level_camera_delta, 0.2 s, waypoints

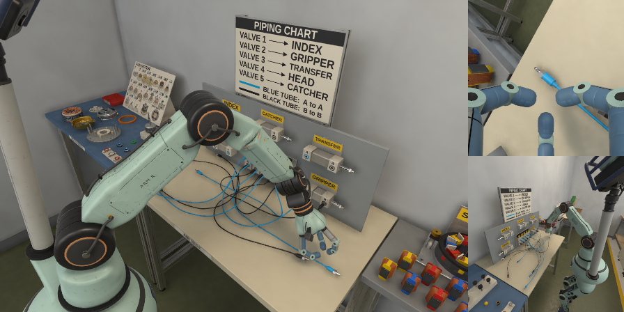R 277 742 591, 44 82 -36, -62 57 54, 24, tips 0 -20 133, 18 10 133, -17 10 133. Base. Camera 799, 0 55 84, 100 0 0

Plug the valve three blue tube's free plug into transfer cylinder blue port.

R500500500500500500499t500500501i500500500m500500500 B500500500
